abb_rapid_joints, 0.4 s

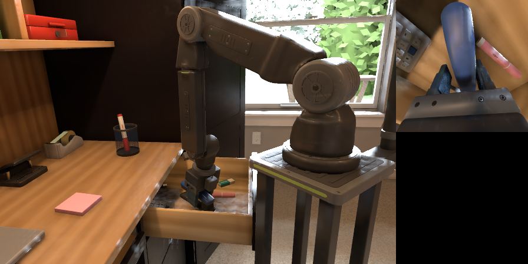R joints -12 63 117 3 -12 1, 367 28 35, 21 3 -98, 13 -99 0, 50. Camera -276 460 486, 79 -54 -29, -57 -82 -4
MoveAbsJ [-12.3,63.1,116.6,3.5,-11.9,1.1], vmax, fine, tool0;
g_MoveTo 50.0;

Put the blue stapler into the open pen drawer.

MoveAbsJ [-10.7,55.4,122.5,2.2,-10.5,-0.5], vmax, fine, tool0;
g_MoveTo 60.0;
